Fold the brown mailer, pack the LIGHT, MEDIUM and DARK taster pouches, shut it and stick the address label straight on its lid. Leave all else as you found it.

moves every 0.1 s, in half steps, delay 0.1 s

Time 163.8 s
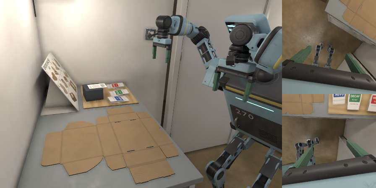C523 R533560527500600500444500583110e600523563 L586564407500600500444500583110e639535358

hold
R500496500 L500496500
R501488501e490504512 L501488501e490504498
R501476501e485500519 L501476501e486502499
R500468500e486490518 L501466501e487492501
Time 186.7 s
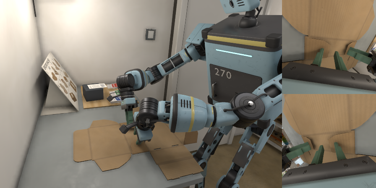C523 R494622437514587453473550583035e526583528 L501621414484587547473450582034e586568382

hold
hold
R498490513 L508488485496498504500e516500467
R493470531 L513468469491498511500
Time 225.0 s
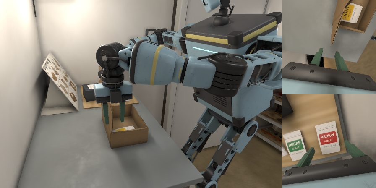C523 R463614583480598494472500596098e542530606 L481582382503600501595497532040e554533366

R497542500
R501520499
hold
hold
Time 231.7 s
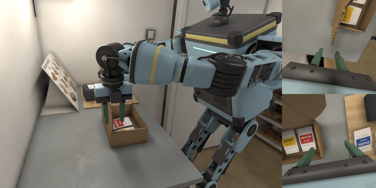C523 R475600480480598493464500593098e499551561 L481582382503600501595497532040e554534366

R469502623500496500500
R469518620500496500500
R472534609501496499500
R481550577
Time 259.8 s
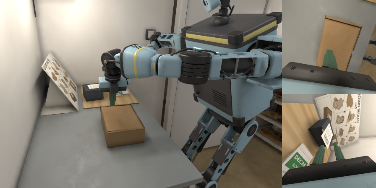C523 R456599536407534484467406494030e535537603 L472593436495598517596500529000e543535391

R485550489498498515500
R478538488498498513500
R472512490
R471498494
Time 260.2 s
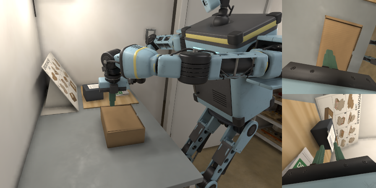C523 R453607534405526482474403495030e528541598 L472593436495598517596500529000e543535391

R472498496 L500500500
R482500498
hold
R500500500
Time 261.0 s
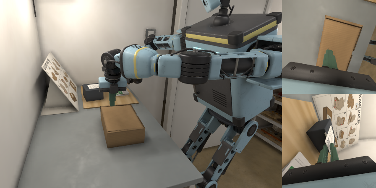C523 R448606533405526482474403495003e525542596 L472593436495598517596500529000e543535391

hold
hold
R499488499
R497470497
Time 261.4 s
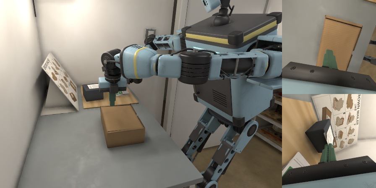C523 R448605533405525483476403495000e525542596 L472593436495598517596500529000e543535391

R492448494
R495440486
R515444451499502501500
R538460411498502504500e454508464
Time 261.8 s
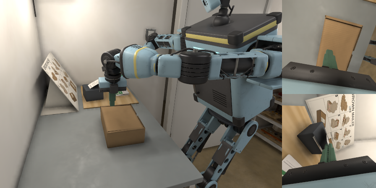C523 R447594530405526483475403495000e528539599 L472593436495598517596500529000e543535391

R552482388498504507500e422520436
R556496384499506511500e408534411
R560504385499506511500e410546393
R562506387499506511500e418554380
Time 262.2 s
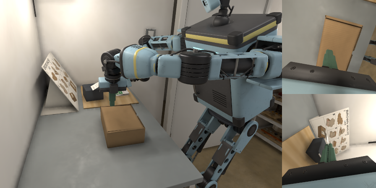C523 R459591507403520485481402497000e514543586 L472593436495598517596500529000e543535391

R560504385499506511500e431560368
R560504385499506511500e447564359
R560502385499506511500e472576363
R562506384499506511500e503604376
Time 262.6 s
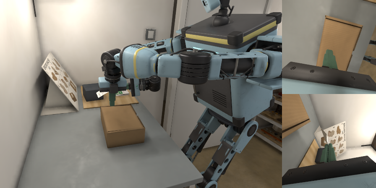C523 R472592482401512490488401498000e499555559 L471593436495598517596500529000e543535391

R562510384498506510500e539630391
R560516385500506508500e564632398
R559522387499504511500e574610394
R556526389499504511500e578588396
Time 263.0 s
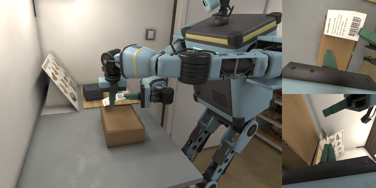C523 R485594457400505495495400500000e506581533 L472593436495598517596500529000e542535391

R547524406500502508500e576568417
R534518431e563548445
R517510463e535526473
R505504487501498501500e510508493
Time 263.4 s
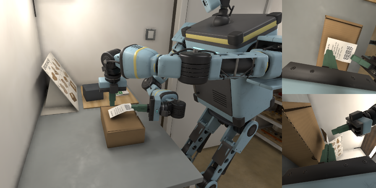C523 R495598440400501498499400500000e522596515 L472593436495598517596500529000e543535391

R499500499
hold
hold
hold
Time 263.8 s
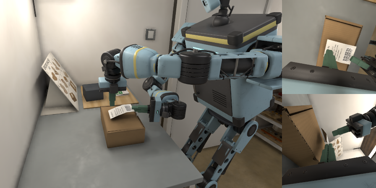C523 R495599439400500497500400500000e523597514 L472593436495598517596500529000e542535391

R500506500 L496522498
R500514500e515512505 L492546497500502500500
R500522500e528522510 L494556497
R500524500e531524510 L497548500
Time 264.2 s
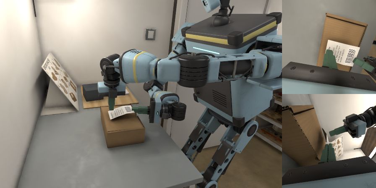C523 R495601439400500497500400500000e525598514 L470600436495598517596500529000e542538393

R500516500e520516507 L500540500
R500506500 L500532500
L500522500
L500518500
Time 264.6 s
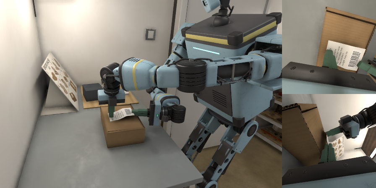C523 R495603439400500497500400500000e529601516 L470607436495598517596500529000e542543394

L500514500
hold
hold
R499500499500500500500
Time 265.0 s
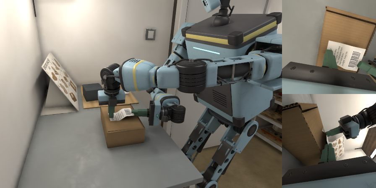C523 R494604439400500497500400500000e529601516 L470608436495598517596500529000e542544395

hold
hold
hold
R500500500500500500510
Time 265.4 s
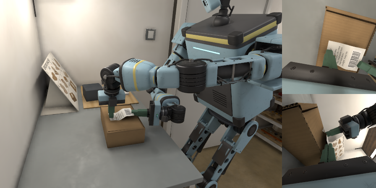C523 R494604439400500497500400500000e529601516 L470608436495598517596500529000e542544395

hold
hold
R497500500
L500512500
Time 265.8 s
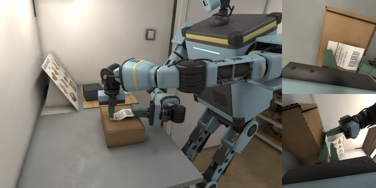C523 R495603439400500497500400500010e529601516 L470608436495598516596500529000e542544395

L500500500
L500486500
L515486505
L534498510
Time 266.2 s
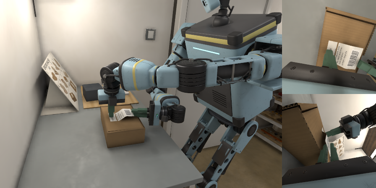C523 R494603439400501497499400500010e529602516 L471606436495598517596500529000e542543394

L531512507
L514518503
L504516502
R500502500
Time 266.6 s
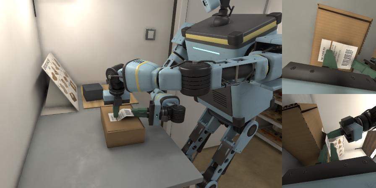C523 R494603439400500497500400500010e529601516 L476608437495598517596500529000e544544389

L500500500
L501486501
L517486506
L536498510e510492469
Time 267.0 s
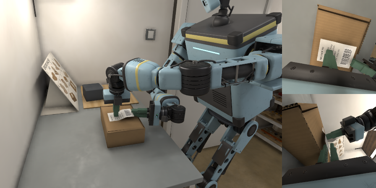C523 R494604439400500497500400500010e529601516 L476606438495598517596500529000e544544389

L532514509
L517520504
R506500500 L501516501
R514498501e515510502
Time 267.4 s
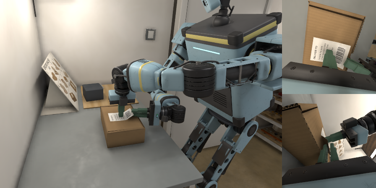C523 R494603439400500497500400500010e529601516 L481608439495598517596500529000e545543385

R534498499e538524503 L499510499
R551496500e555532501
R541496500e542524502
Re518508502
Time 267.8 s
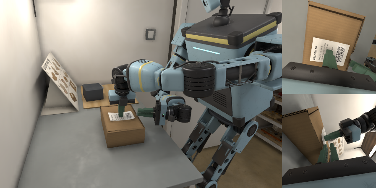C523 R503603439400501497499400500010e536606516 L481608439495598517596500529000e545543385

R500500500
hold
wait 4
R497502500
hold
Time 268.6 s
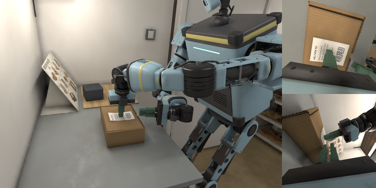C523 R503603440400500497500400500010e539607516 L481608439495598517596500529000e545543385

hold
R534488499500498500500e538518500 L499498499
R569472499500498500540e579532498 L503486500
R577450498500500500540e597532493 L521488505
R561440499499500501540e588522490 L538500512
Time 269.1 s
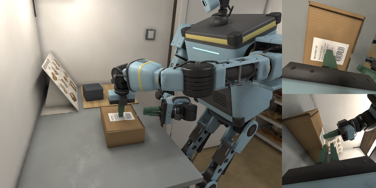C523 R510600440400501496499400500010e547610516 L481607439495599517596500529000e545543384

R533460500500500500536e554512494 L528514507
R510486502 L508518503
L499516501
L499510501
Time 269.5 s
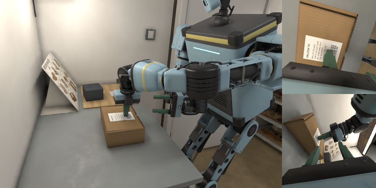C523 R518591440400501497499400500060e559613515 L487608440495598517596500529000e547543381

L499498501
L503486503
L520488507
L536502510
